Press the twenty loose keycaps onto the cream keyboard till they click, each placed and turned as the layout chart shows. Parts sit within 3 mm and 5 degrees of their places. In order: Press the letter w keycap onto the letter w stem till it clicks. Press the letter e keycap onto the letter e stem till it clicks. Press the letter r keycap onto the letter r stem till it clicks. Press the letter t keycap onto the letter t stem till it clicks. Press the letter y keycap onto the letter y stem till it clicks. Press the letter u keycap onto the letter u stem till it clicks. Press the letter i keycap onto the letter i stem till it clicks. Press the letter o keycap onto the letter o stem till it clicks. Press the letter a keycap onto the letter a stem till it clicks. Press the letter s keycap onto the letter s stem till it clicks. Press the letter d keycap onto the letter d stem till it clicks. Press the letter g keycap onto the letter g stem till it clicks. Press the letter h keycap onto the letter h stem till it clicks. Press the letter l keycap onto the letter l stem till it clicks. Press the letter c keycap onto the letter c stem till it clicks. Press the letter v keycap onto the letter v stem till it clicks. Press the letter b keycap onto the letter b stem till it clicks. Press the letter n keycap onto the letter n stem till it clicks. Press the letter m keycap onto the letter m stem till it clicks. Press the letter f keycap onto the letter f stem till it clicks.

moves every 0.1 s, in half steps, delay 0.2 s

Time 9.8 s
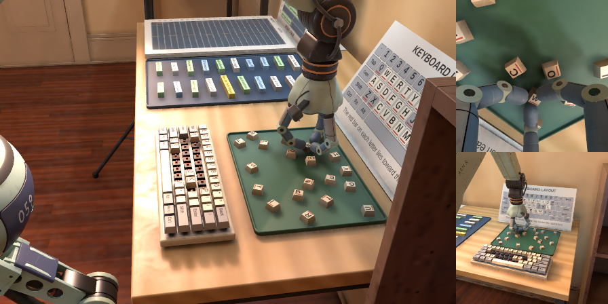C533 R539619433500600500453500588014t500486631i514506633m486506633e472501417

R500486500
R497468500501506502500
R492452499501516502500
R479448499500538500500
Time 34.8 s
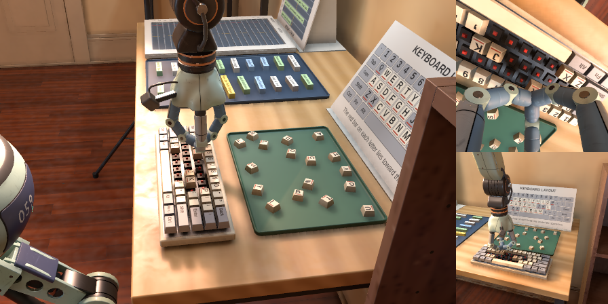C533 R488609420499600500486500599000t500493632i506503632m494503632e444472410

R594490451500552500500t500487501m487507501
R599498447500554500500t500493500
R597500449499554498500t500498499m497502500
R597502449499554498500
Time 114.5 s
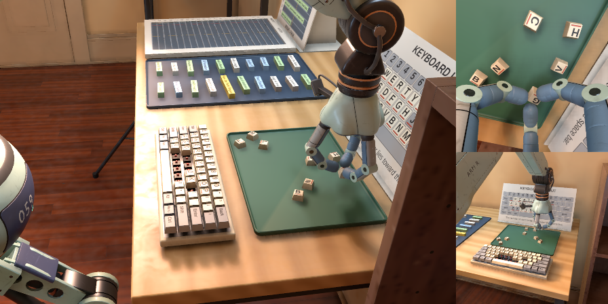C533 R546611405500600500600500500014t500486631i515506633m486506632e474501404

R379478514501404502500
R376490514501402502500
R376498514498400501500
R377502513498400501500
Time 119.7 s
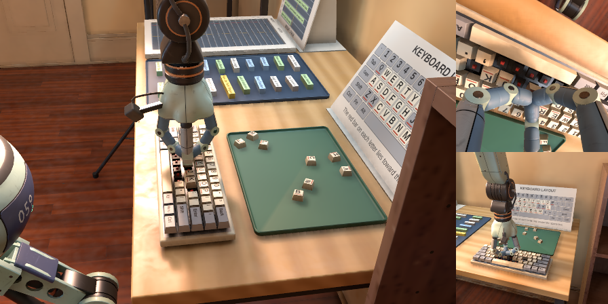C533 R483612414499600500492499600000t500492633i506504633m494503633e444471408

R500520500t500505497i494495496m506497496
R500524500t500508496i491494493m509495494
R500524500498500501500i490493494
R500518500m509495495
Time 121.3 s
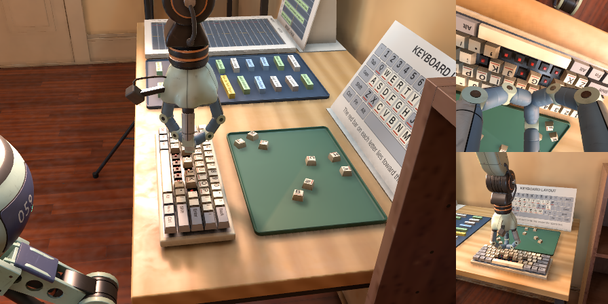C533 R486605415499600500508500600004t500489632i508504631m492504631e440469407

R581500518500602500500
R583502518500606500500
R583502518502606499500
R582500519500604497500
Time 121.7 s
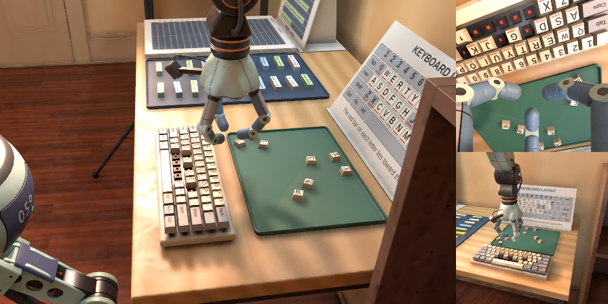C533 R503603418499600500570501571029t500477633i519511632m481511633e447474409

R581500518499604498500
R583500518499606498500
R583500518500606497500
R581502518502606499500
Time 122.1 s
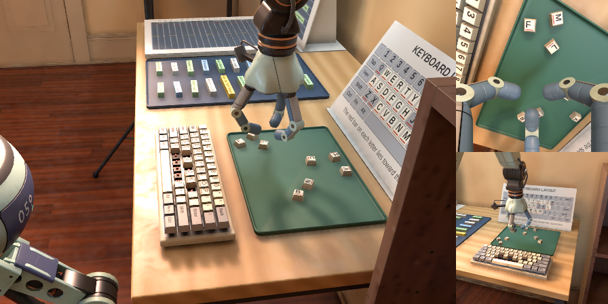C533 R521604422498600500600502501029t500477633i520511632m481511633e458482411

R578512518502602499500
R576522516499596498500
R562532514499580498500
R544540511500558497500
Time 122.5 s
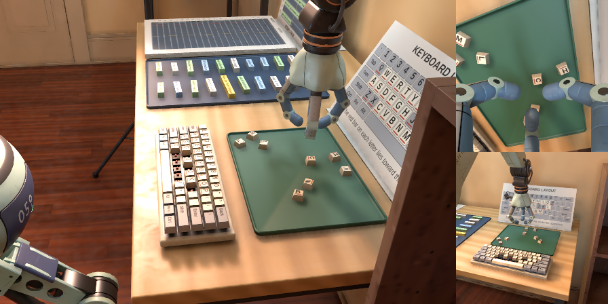C533 R538605426498600500571501430029t500477633i520511632m481511633e468493413

R525542506500534497500
R510538503
R500522500
hold
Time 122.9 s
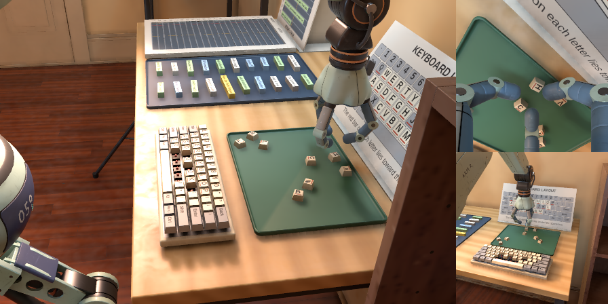C533 R549613428499600500533500406029t500477633i520511632m481511633e475505415

R500500500
hold
R500502500t500506500i496498500m505497500
R500512500
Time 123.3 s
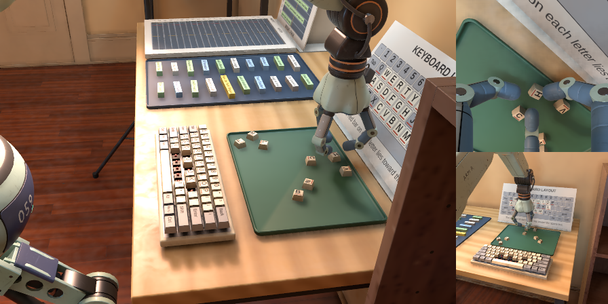C533 R549616428499600500532500405029t500477633i520511632m481511633e476506415

R500520500t500506500i496498500m505497500
R500516500t500504500i496498500m504498500
Rt500499499i499500499m501499499
Rt500502498i496498498m504498497
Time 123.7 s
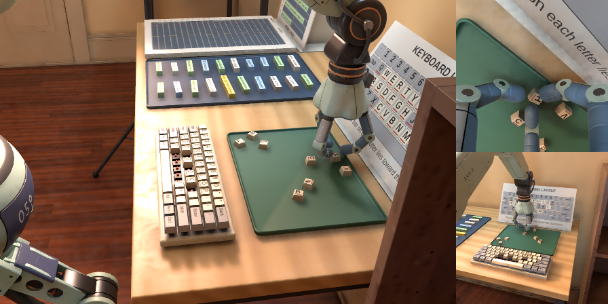C533 R549618428499600500532500405019t500483633i516509632m485508633e477508415

Rm504498497
Ri496498498
hold
hold
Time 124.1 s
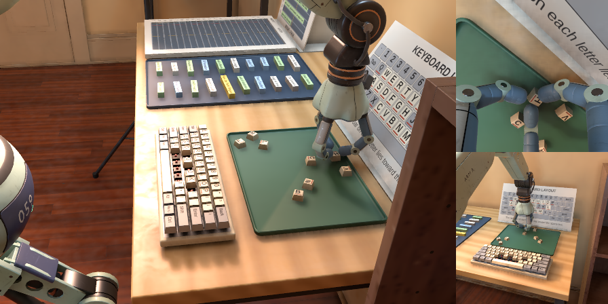C533 R549619428499600500532500405015t500485631i515508632m486506632e477508415

R500494500
R497486500
R489468496501494502500
R474452493501484502500
R439446482500462500500
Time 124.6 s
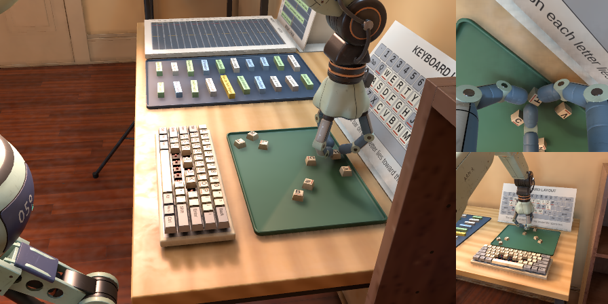C533 R549618428499600500532500405015t500486631i515508632m486506632e477507415

R406454472500442500500
R386466465500432500500
R378476462498426501500
R376488463498422501500
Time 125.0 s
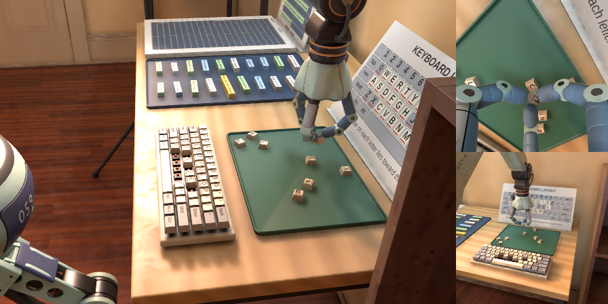C533 R537607425500600500556500417015t500486631i515508632m486506632e467492413

R376496463500422503500
R376502463500424503500
R377508464498424501500
R384518467498430501500
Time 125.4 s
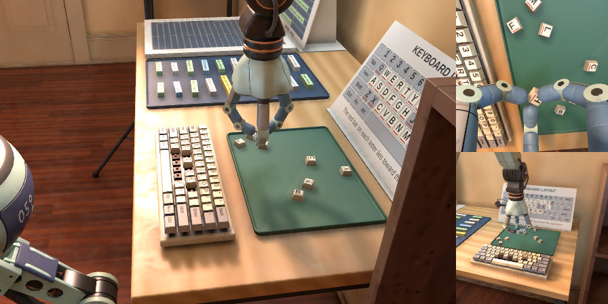C533 R513604418500600500589500454015t500486631i515508632m486506632e451476409

R401526471500440503500
R438530480500460503500
R474530490498482501500
R493526498
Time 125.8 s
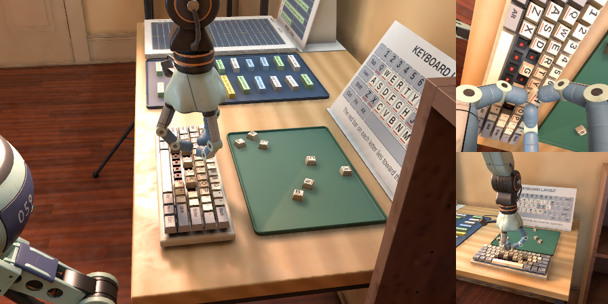C533 R485607410500600500599500511015t500486631i515508632m486506632e440469406

R498520501
hold
hold
R500500500
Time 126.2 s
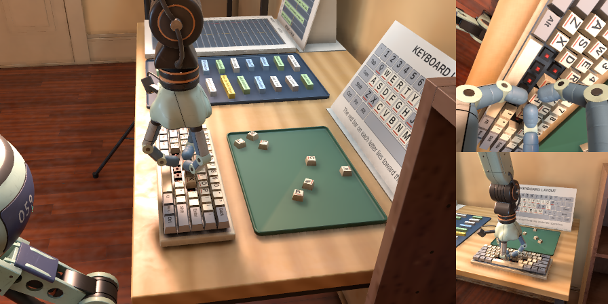C533 R482612409499600500598501519015t500486631i515508632m486506632e443471406

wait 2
Rt500498501i498500499m502501499
R501500502t500495501i501502500m498503500
Rt500494501i503503500m496504500
Rt500495501i504503501m495504501
R502496499
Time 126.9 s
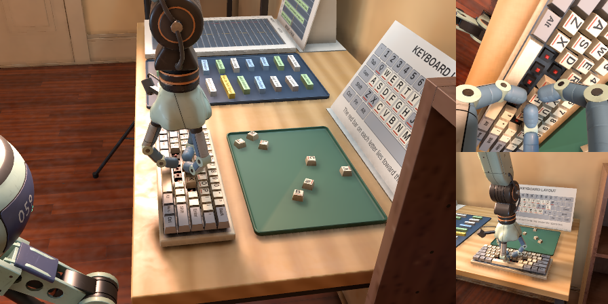C533 R482612409499600500598501519017t500484632i515508632m486507632e443471406

R500494500i501501500
R500496500
R500498500
hold
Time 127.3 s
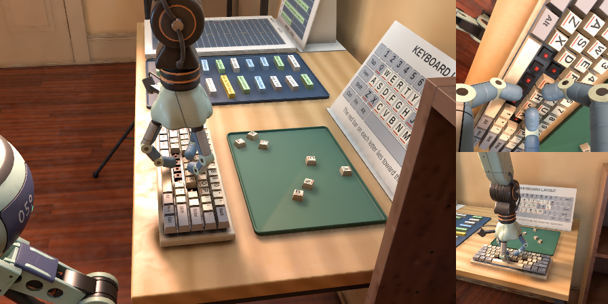C533 R482612409499600500598501519026t500479633i518511633m482510633e443471406

hold
R503500500t500506500i496497500m505497500
R504500502
R506500501t500505500i496497500
R506500501t500504500i496498500m505497500
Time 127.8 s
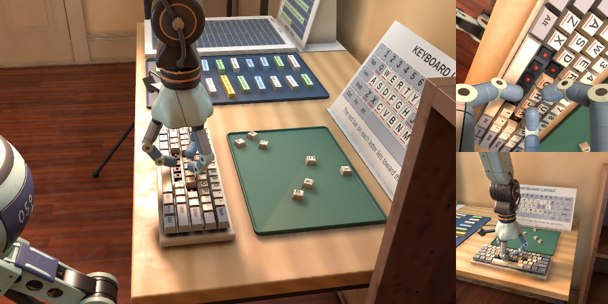C533 R483611409499600500598501519022t500481633i517510633m483510633e443471406

R506500501t500504500i496498500m505497500
R504500502t500504500i496498500m505497500
Rt500504500i496498500m505497500
R500504500t500505500i496498500m505497500
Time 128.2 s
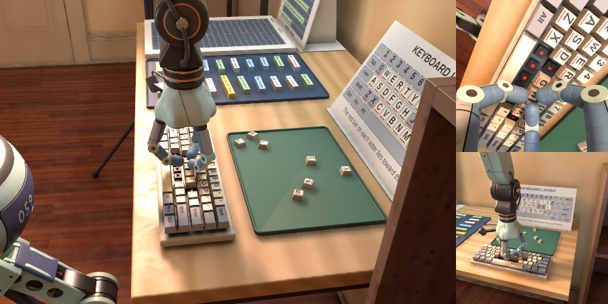C533 R484611409499600500598501519010t500487633i512507633m489506633e443471406

R500508500t500505500i496497500m505497499
R500510500t500505500i496497500m504498499
R500510500t500504500i495497500
R500516500t500503498i497498497m504497497
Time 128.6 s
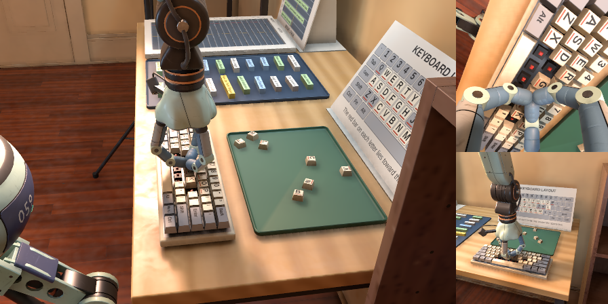C533 R484612410499600500598501519001t500492633i508505633m493504633e444472406

R500522500501500502500t500506496i493496494m508495494
R503526500t500508495i490494492m511493492
hold
R500520500i490495495
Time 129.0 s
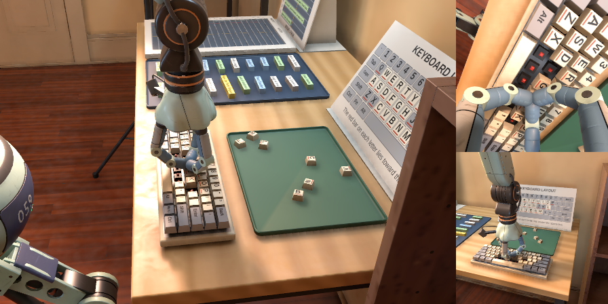C533 R484613409499600500598501519000t500493631i508504631m494503631e445472406

R500504500
R498488501
R498488501500500500500
R499492498t500507495
hold
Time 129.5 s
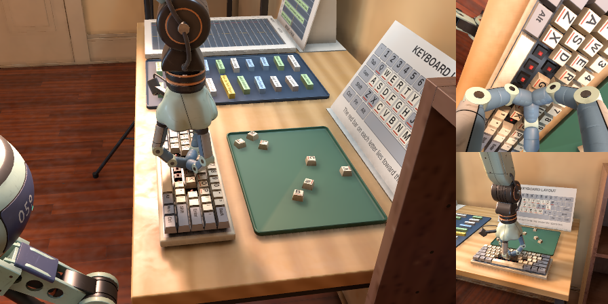C533 R484612410499600500598501519000t500493633i507503632m494503633e444472406

hold
hold
hold
R512482508500488500500t500506495i491496493m510495493
R529466520500472500500t500500497i497499496m503499496
